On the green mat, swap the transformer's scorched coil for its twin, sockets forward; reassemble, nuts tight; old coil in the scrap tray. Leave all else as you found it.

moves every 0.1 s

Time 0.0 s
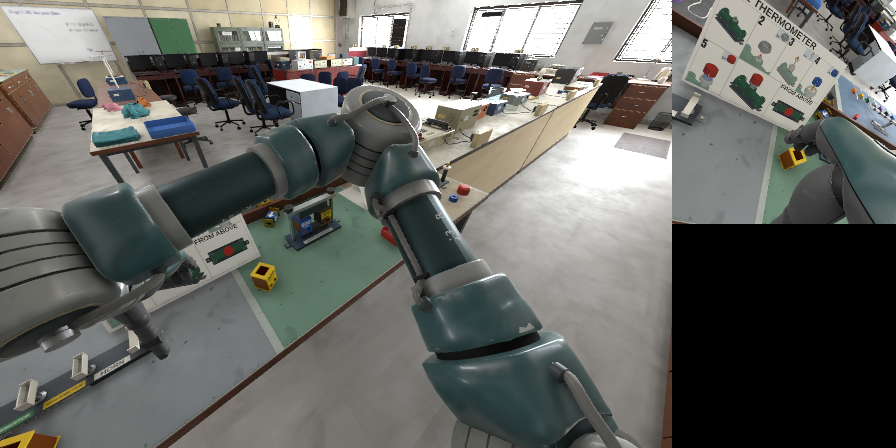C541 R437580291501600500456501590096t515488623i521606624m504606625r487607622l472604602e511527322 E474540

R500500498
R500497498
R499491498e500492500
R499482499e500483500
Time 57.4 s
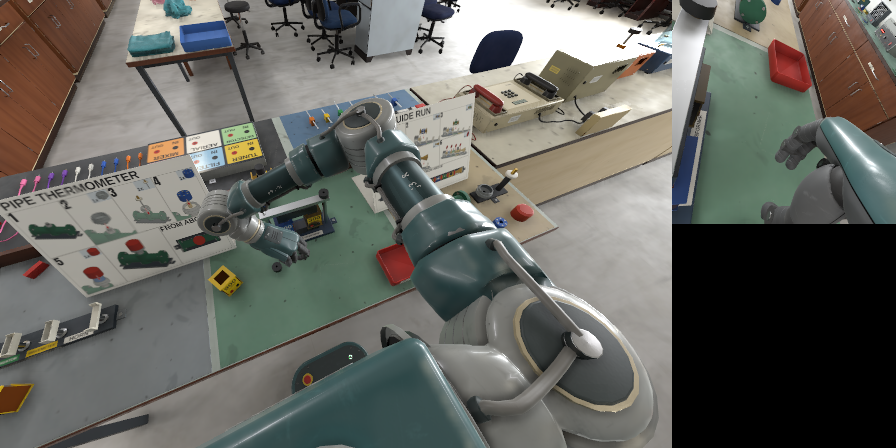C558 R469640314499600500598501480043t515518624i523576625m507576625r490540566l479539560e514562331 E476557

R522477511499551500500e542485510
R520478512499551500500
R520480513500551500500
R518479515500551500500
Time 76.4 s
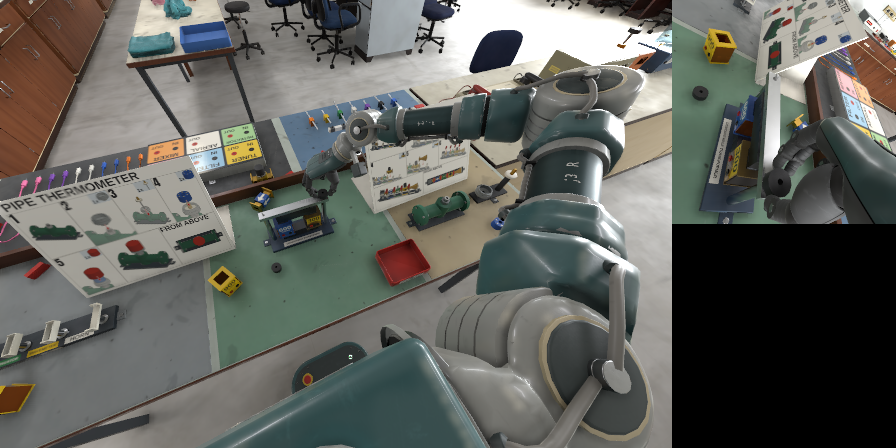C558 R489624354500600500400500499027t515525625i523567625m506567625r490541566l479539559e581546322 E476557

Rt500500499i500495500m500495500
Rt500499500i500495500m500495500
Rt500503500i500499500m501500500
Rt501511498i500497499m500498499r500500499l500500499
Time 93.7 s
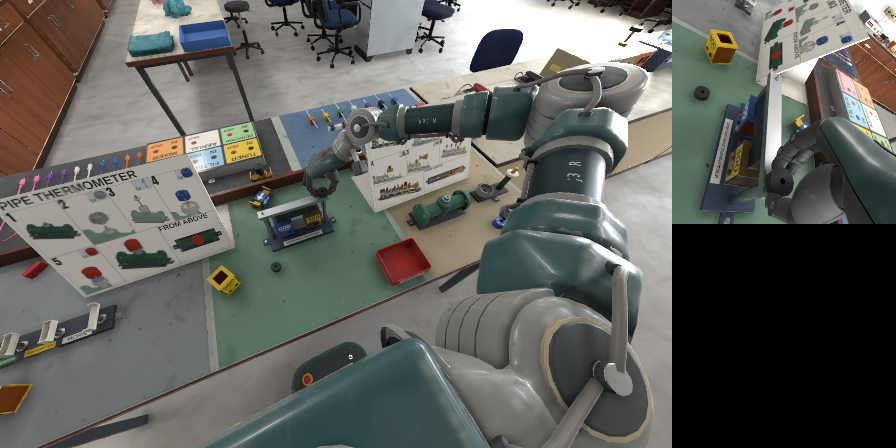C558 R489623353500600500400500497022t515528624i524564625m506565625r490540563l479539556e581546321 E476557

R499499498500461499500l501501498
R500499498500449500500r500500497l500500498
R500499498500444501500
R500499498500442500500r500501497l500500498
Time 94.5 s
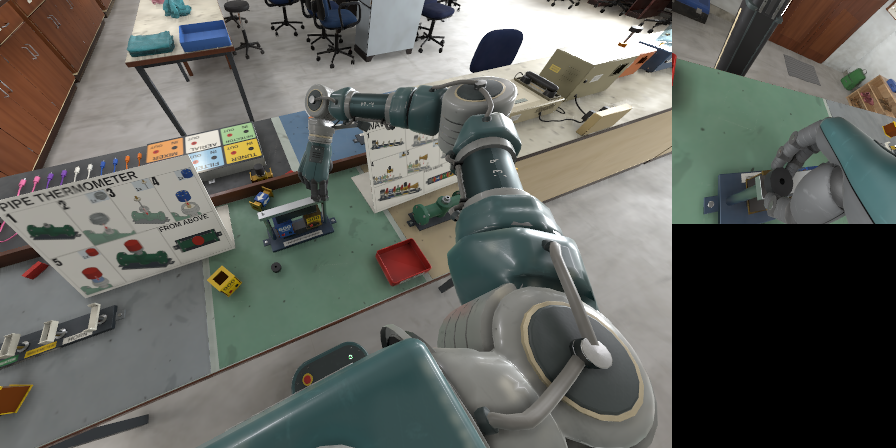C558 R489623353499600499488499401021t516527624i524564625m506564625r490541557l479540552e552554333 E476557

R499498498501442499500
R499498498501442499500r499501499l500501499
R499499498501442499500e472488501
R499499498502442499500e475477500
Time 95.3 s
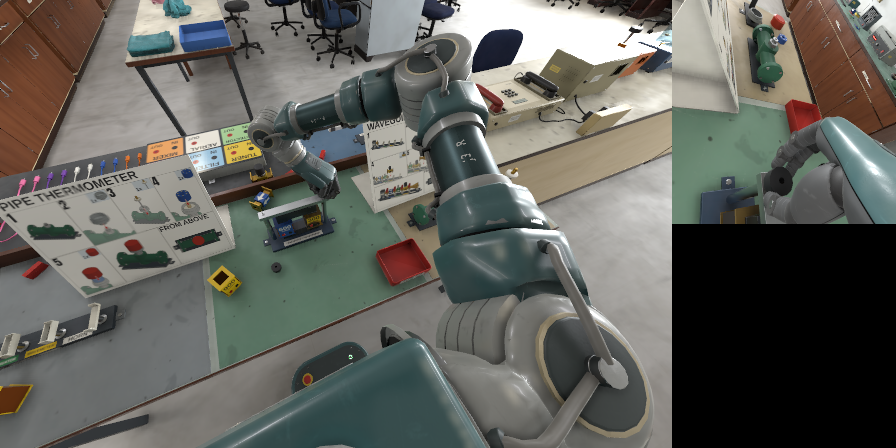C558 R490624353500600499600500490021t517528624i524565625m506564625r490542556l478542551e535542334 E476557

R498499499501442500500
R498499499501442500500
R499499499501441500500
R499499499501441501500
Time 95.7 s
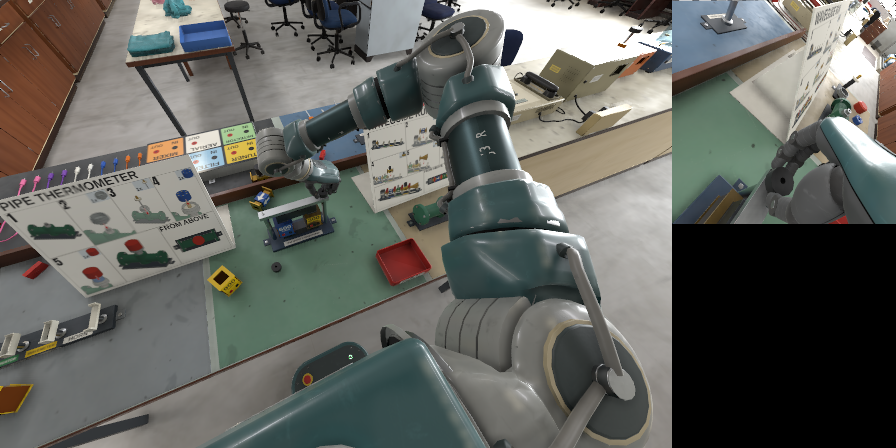C558 R490624353501600499577500564021t514528624i524564625m506565626r490543556l478542551e542536333 E476557

R499499498500442501500e547499493
R499499498500442501500e557512490
R499499498501442500500
R499499498501442500500e559516481
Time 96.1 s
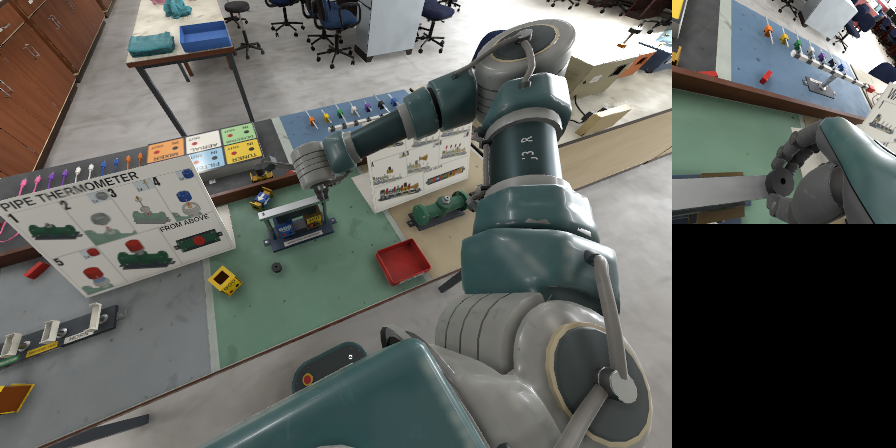C558 R489624353500600499507501600021t513528624i524564625m506565626r490543556l478542551e562538329 E476557

R499499498501443500500
R500500499500447500500t503516495m500490496
R500499498500451500500
R499499498500460500500
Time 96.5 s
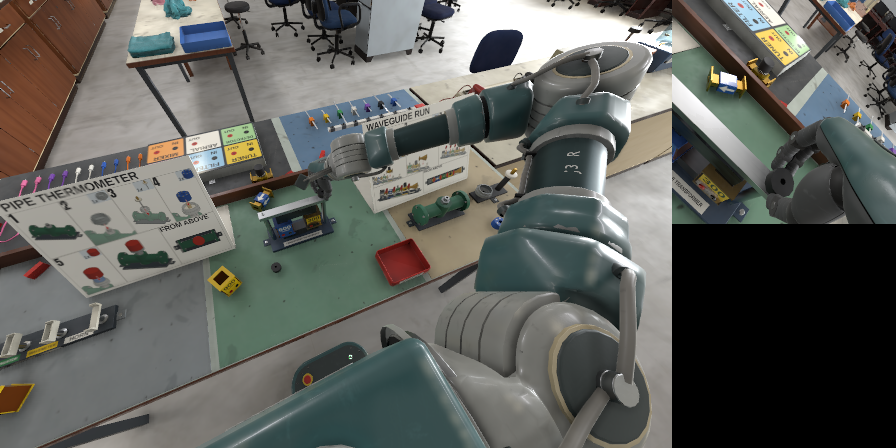C558 R489624353501600500437501578021t514528624i524564625m506565625r490543556l478542551e579540322 E476557

R499497499500476501500
R499495499
R500494499e505505497
R500493498e505505497
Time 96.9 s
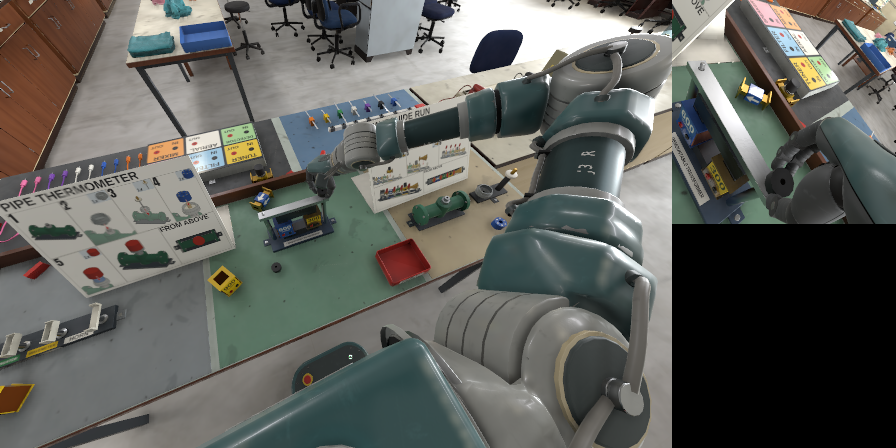C558 R489622353500600500422500563021t514528624i524564625m506564625r490543556l478542551e581539320 E476557

Rt503517495e503503498
hold
hold
hold
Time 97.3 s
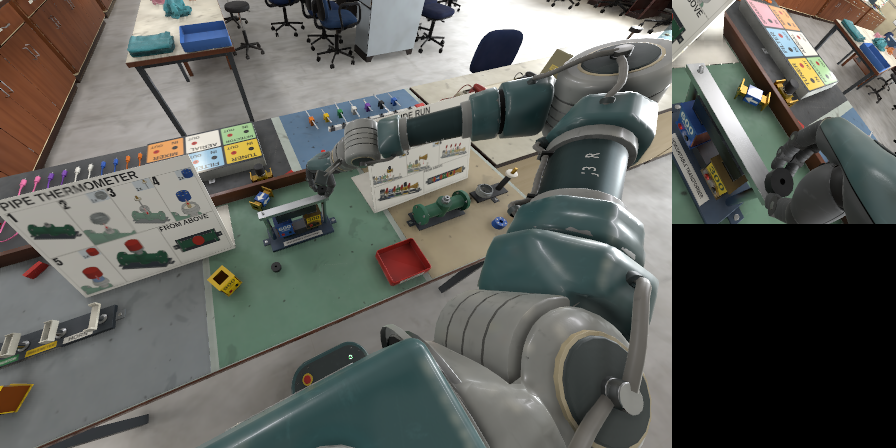C558 R489621353500600500423500563021t515528624i524564625m506564625r490543556l478542551e582539320 E476557

R500493498e506504497
R501487496500502500500e509506495
R507484489500510500500e512506492
R514488481500520500500
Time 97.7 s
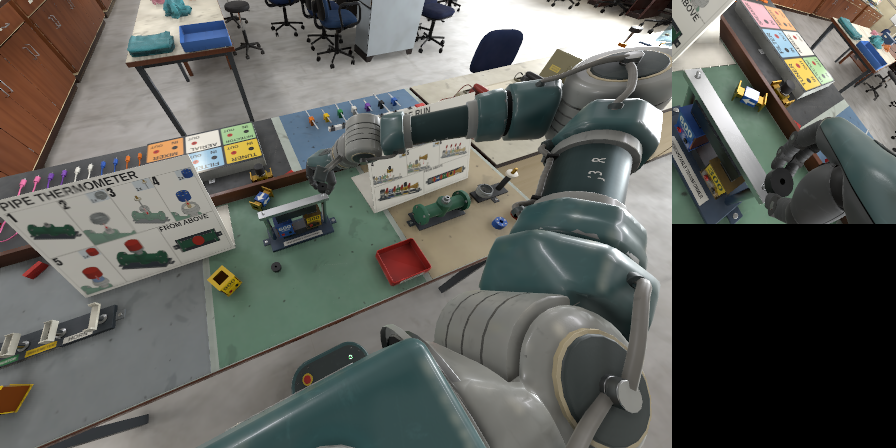C558 R490617352500600499426500567021t515528624i524564625m506564625r490543556l478542551e585541318 E476557

R520498475500532500500
R524509473500542500500
R524521478500547500500
R522530485500548500500e478512517
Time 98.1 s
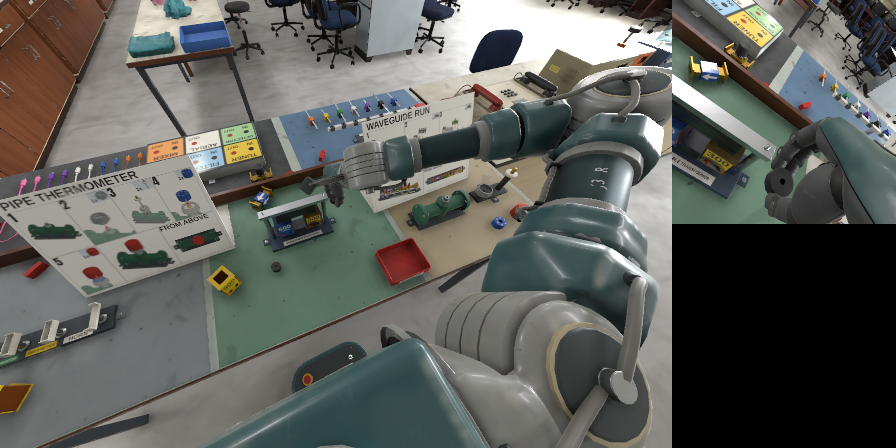C558 R499620343499600499469500595021t515528624i524564625m506564625r490543556l478542551e587545318 E476557

R518541493500546499500e469516523
R515548499500542499500
R511553503500535499500
R508552505500527499500
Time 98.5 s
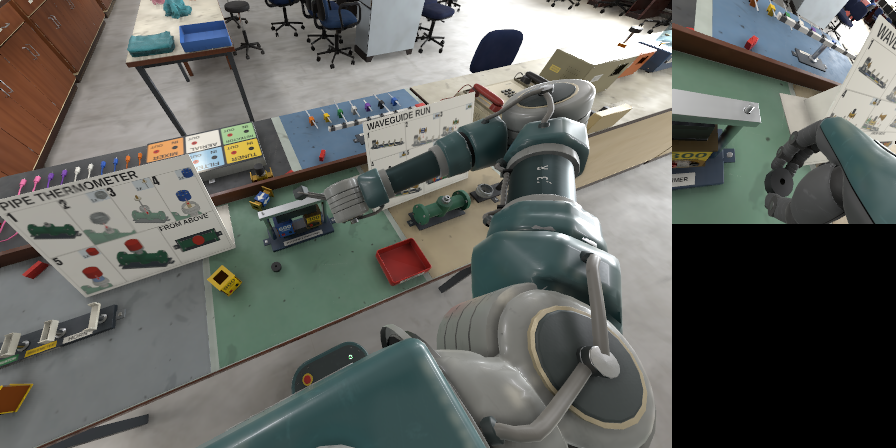C558 R506637342499600499526501596021t515528624i524564625m506564625r490543556l478542551e575554326 E476557

R504549504500518499500
R502544503500511500500
R500535501501505500500
R500527500
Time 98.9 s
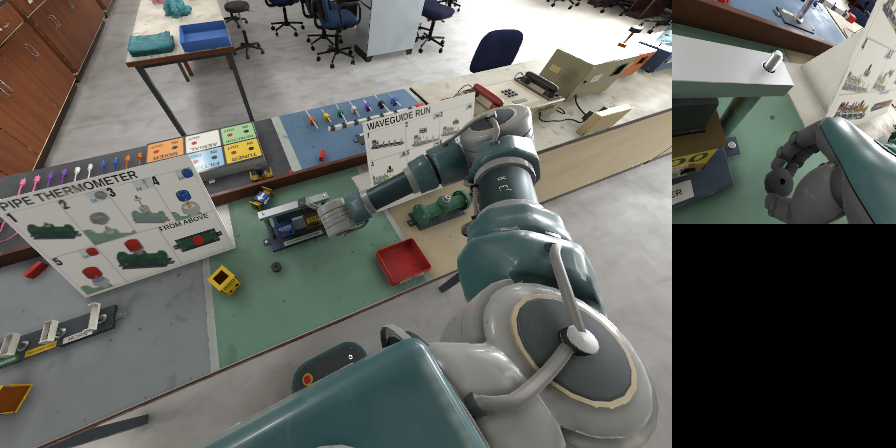C558 R508655344500600500544500590021t515528624i524564625m506564625r490543556l478542551e567564328 E476557

R500519499
R500514499500500500500
R500507499
R499503498
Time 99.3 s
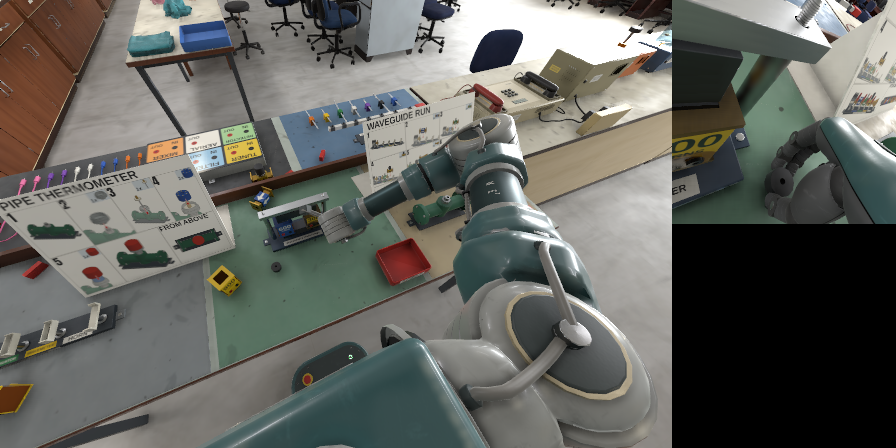C558 R507662344500600500544500590021t515528624i524564625m506564625r490543556l478542551e565567329 E476557

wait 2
Rt501509498i499496499m500496499
Rt500499500i500499500m500499500
Ri500501500m500501500
Rt500499500i500502500m500501500
R500500498t500499500i500503500m500502500
Rt500497500i500503500m500503500
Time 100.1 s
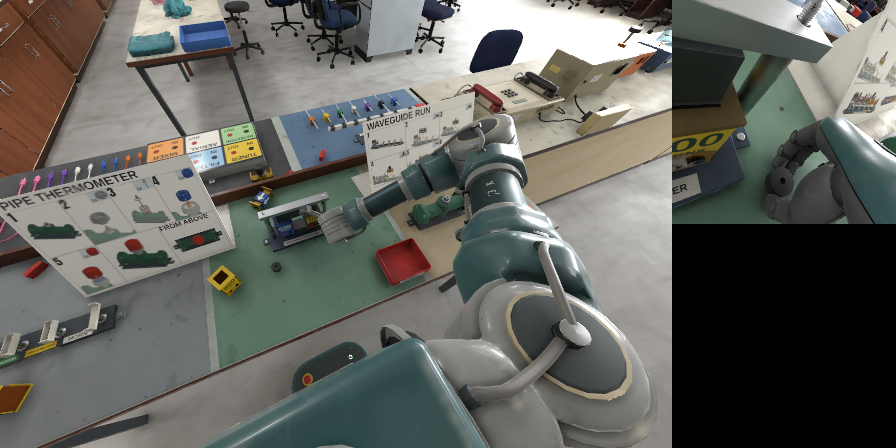C558 R507662344500600500544500590026t515526624i524567625m506567625r490543556l478542551e565567329 E476557

R500500499t500492500i500508500m500509500r500499504l500499503
Rt500491500
Rt500491500r500498507l501498506
Rt500493500m500503500l500499503
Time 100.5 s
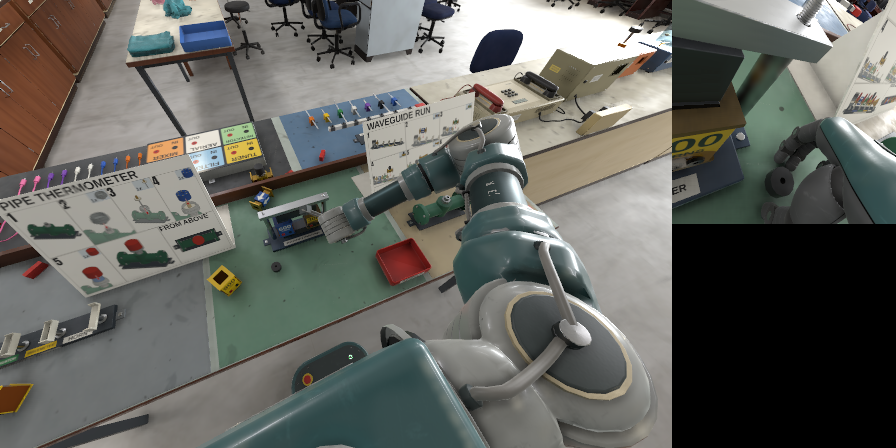C558 R508662344500600500544500590042t515517624i524574625m506574625r490541562l478540556e565567329 E476557

Rr500501503l500500503
Ri499500500r500500502l500500502
R499499498t500503500i499499500m500499500r500499503l501499503
R499498498t500511499i499496499m500496499r500499501l501499501
R500492499t501517498i499493499m500493498r500500497l501500498
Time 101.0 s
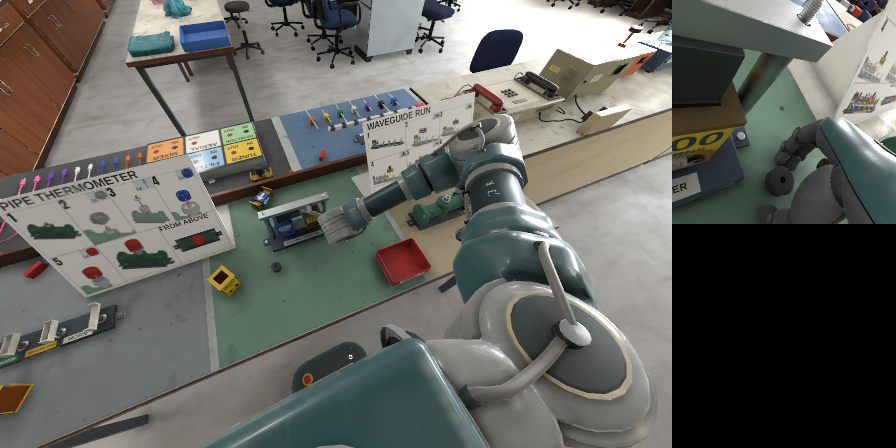C558 R507662344500600500544500590040t515518624i523573625m506574625r490540566l478539559e565567329 E476557

R500482499t501518497i499493499m500492498r500500497
R498471495500506500500t500495501i501504501m500503501r500500502l500500502e503486501
R495464488500516500500t499489502i501506501r500500502l500500502e495486504
R490460482500529500500t499488502i501506501m500506502r500500502
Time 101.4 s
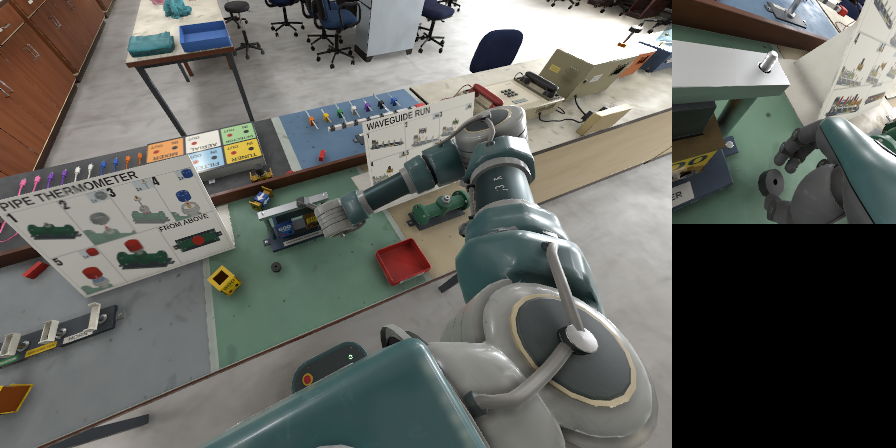C558 R507652342500600500552500585035t515523624i524573625m506573625r490540565l479539559e565563329 E476557

R485459478500541500500t500496501i500502500m500502501r500500501l500500501e472493510
R480461479499549500500e458481513
R477463483499552500500e451464513
R474466488499552500500
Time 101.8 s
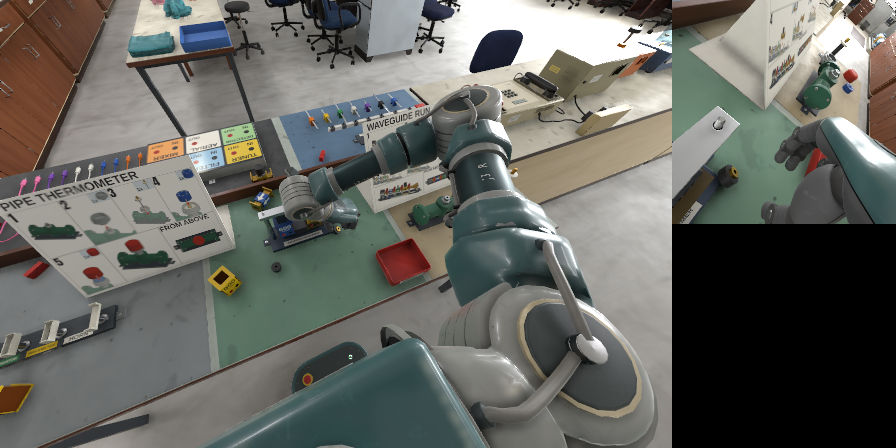C558 R500637335499600500592501539041t515519625i524575625m506575626r490540566l478539560e550556334 E476557

R472468493500552500500
R471472498499553500500
R469474504499553500500
R465478509499552500500
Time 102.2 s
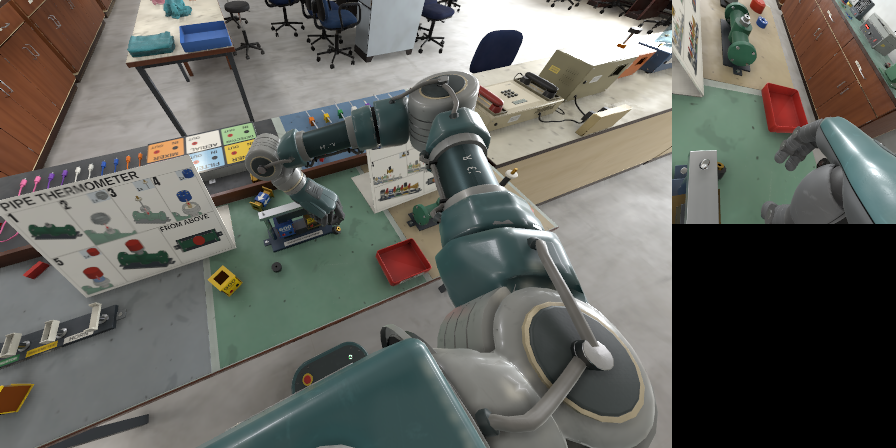C558 R489625334500600500595500468041t515519625i524575625m506575626r490540566l478539560e540554335 E476557

R463481514500551500500
R463488518500549500500
R465496521500544500500
R472507518500533500500
